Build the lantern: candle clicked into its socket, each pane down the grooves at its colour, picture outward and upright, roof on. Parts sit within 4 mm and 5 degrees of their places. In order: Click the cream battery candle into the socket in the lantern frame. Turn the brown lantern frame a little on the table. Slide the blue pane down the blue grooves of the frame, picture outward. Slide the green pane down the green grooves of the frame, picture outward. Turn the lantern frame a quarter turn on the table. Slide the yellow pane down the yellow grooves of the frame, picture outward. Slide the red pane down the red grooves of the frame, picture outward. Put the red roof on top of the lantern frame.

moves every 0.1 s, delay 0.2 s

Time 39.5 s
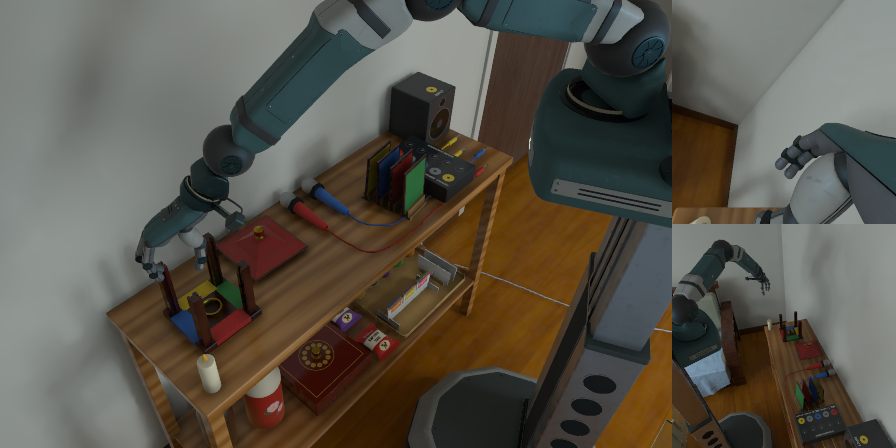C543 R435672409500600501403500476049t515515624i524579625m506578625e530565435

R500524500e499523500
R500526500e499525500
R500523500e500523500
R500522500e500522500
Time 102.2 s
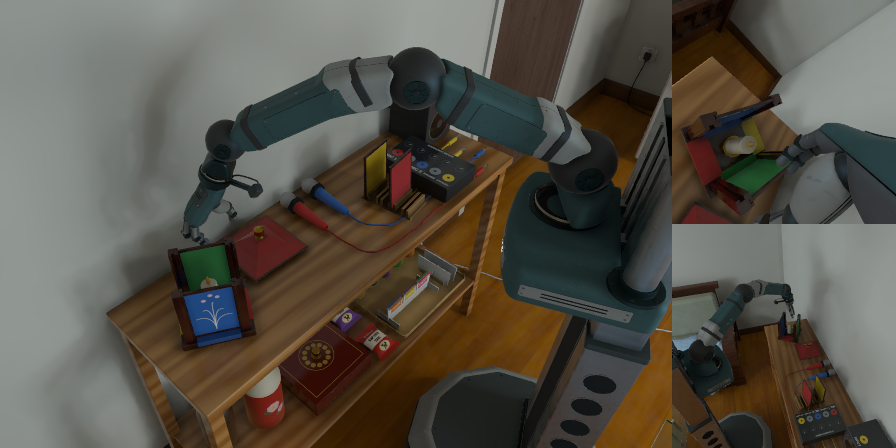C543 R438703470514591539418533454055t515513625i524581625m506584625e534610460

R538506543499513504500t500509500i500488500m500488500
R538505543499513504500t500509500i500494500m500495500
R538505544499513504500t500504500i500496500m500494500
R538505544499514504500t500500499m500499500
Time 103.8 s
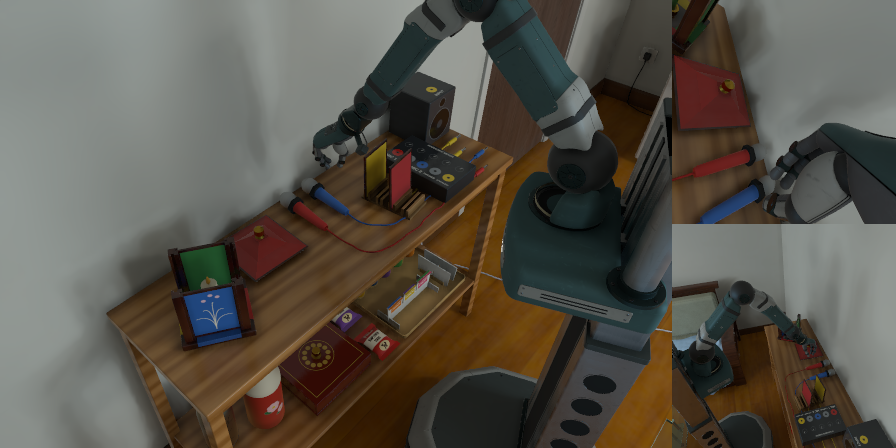C543 R499712539513596524404506529016t515531624i524562625m506563626e562588490

R539505544502515505500
R538505542502514505500
R535505538502513504500
R528504529501510503500
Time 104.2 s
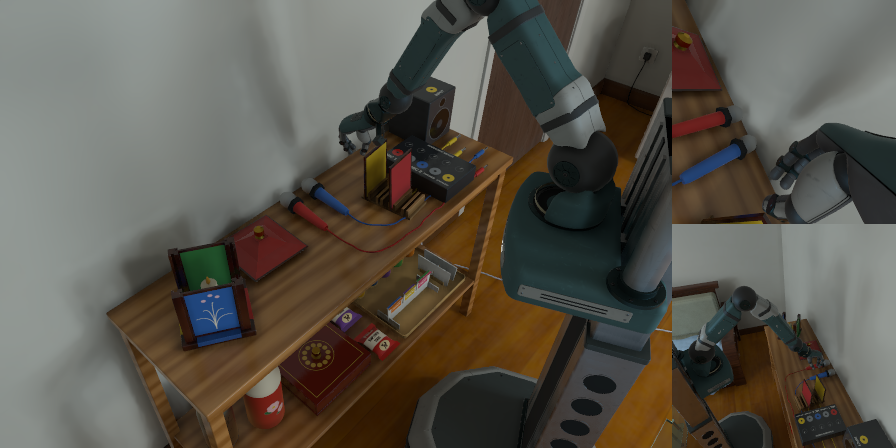C543 R514714557512597522413500549017t515531624i524562626m506563626e568589498

R519502520501507502500
R510501510
hold
hold
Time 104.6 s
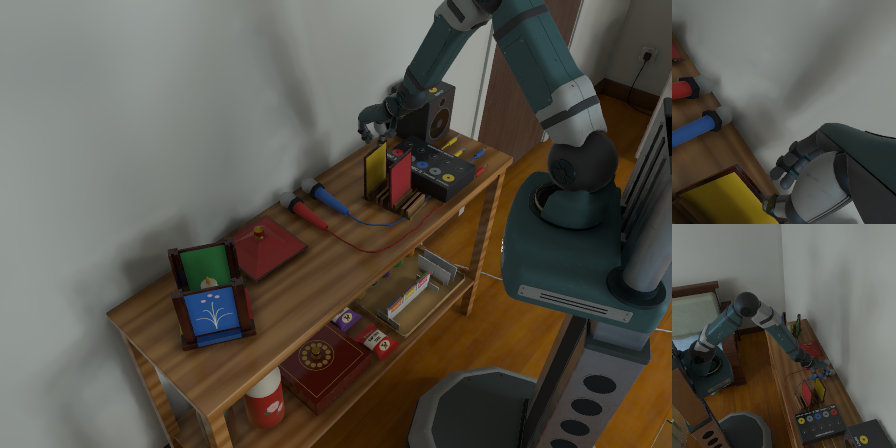C543 R525716569510597522421495561017t515531624i524562626m506563626e572591504

hold
R500506500500499499500
R500514500
R500522500
R501526499
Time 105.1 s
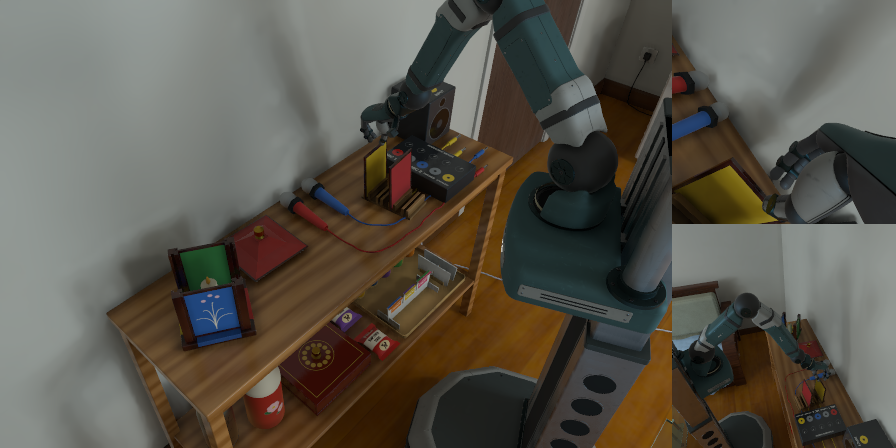C543 R526717570511597522421495561017t515531624i524562626m506563626e572592505

R503524498501500500500
R504518497
R503509497
hold
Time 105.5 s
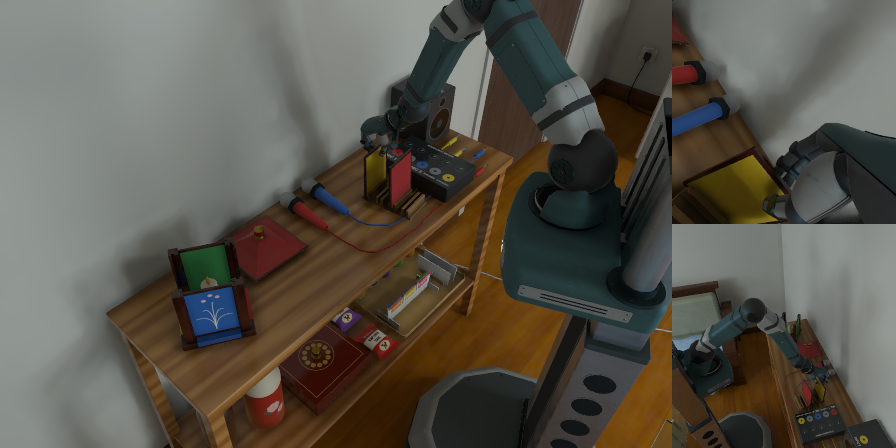C543 R526726570511597523421495561017t515531624i524562626m506563626e570598509

hold
hold
Rt500505500i500495500m500494500
R500500500
Rt500505500i500494500m500494500
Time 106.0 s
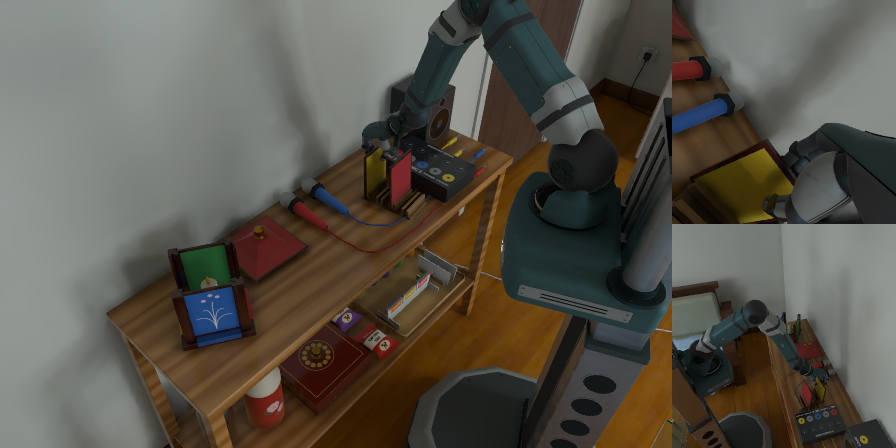C543 R527729569511597523421495561017t515531624i524562626m506563626e569600510

Rt500505500i500494500m500494500
Rt500505500i500494500m500494500
Rt500505500i500494500m500494500
Rt500504498i499498499m500498498
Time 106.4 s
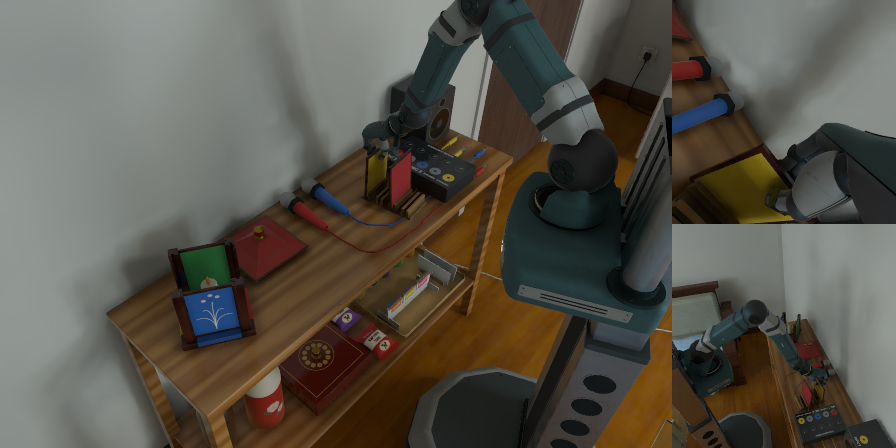C543 R527729569511597523421495561004t515537625i524555626m506555626e569600510

Rt501510496i499496498m500496497
Rt502515494i498494496m499494495
Rt502516494i499496497
Rt502517494i498493496m499493497
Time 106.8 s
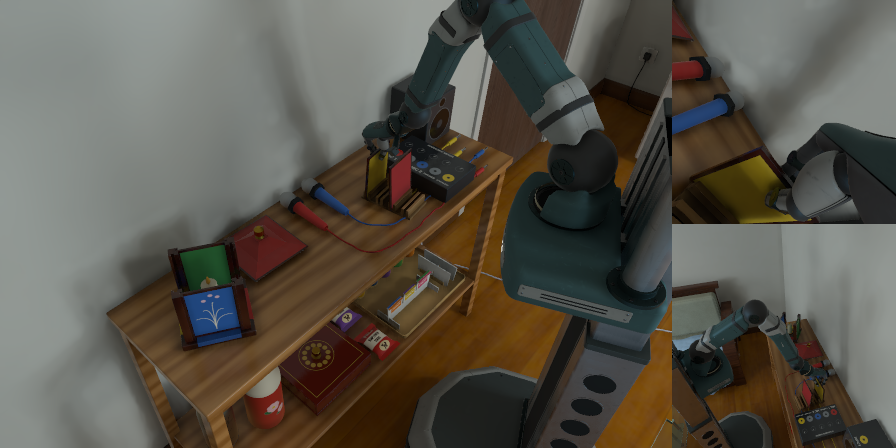C543 R527729569511597523421495561001t515537624i524552626m506553625e569600510

R500496500
R500489500m500492497
R500479500
R500468500
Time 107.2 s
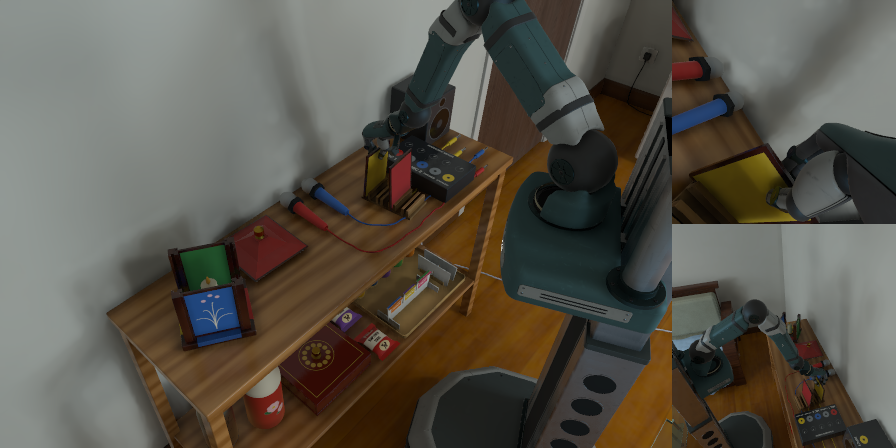C543 R527728569511597523421495561000t515539624i524553625m506554625e569599510

R499458499
R498451498
R491453491500498500500
R480463481500494500500
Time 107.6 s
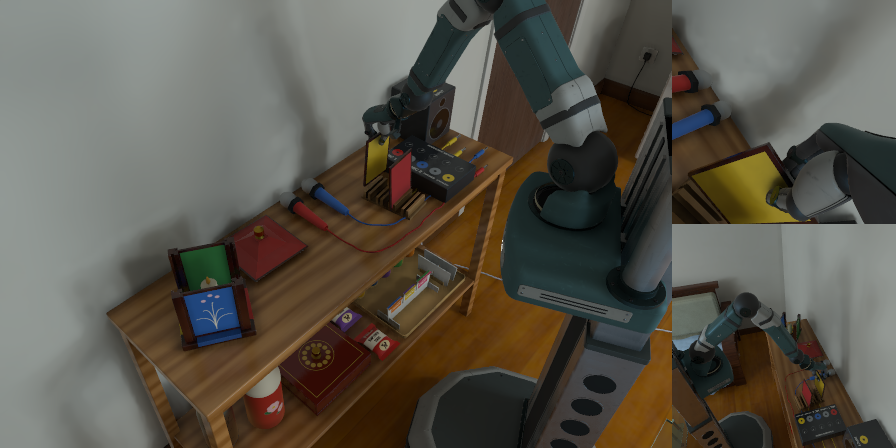C543 R527714569511597523421494561000t515539624i524554626m506554626e573591504

R470476470499492500500
R464486464499490500500
R461491461499489500500
R459492460499489500500
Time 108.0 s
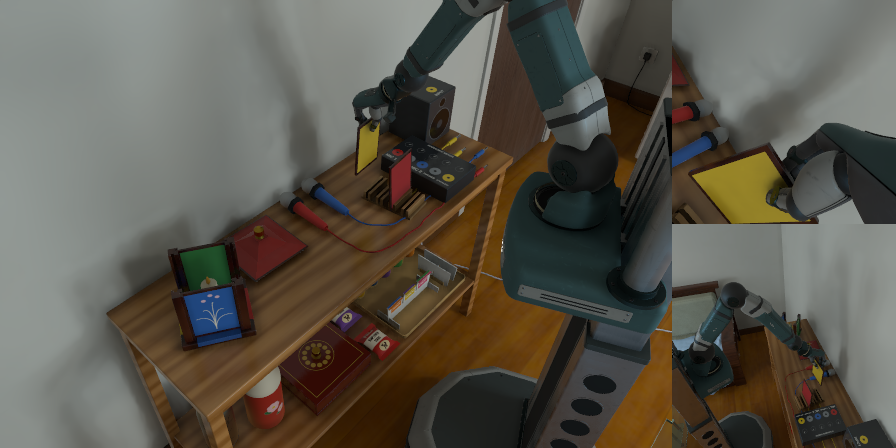C543 R518700560509597524416495554000t515539624i524554626m506554626e576582494

R459492459499489500500
R459492459500489501500
R459492459500489501500
R459492459499489500500
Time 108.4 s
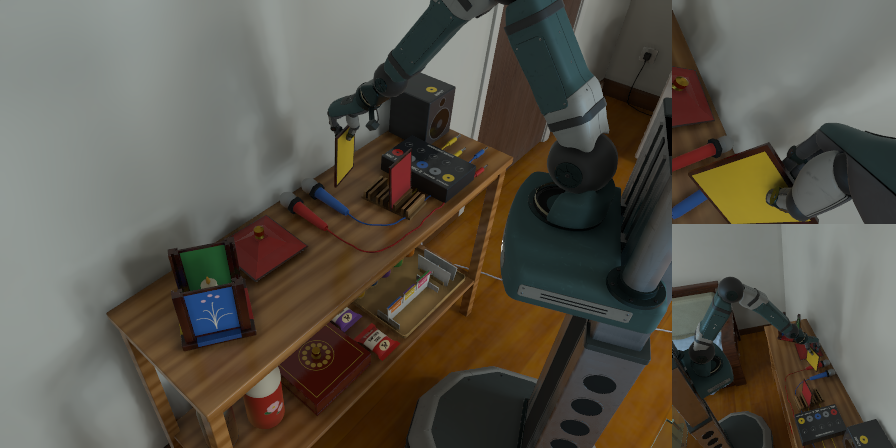C543 R503697544505597524408495540000t515539624i524554626m506554626e572580486

R459492459499489500500
R459492458499490500500
R459492458499490501500
R459492458499490501500
